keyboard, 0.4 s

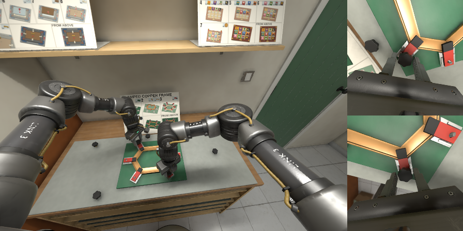R -23 622 273, 0 100 0, 78 0 62, 41. L -231 623 465, 0 100 0, -47 0 -88, 41. Base. Camera 691, 0 65 76, 100 0 0

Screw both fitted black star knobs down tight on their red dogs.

R> q17 L> d1 s1 q17
